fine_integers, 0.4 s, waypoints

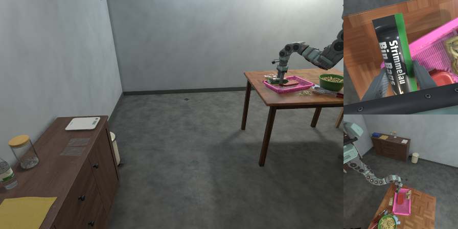R 360 -450 903, 0 1 -100, 26 -97 -1, 49. Base. Camera 741 1583 1659, 27 -83 -50, -96 -28 -5
35989,-44987,90315,-31094,-4082,-33,4944,0,0,0

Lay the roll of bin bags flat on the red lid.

27487,-54527,90960,-30503,-7534,38,4197,20,4,-1
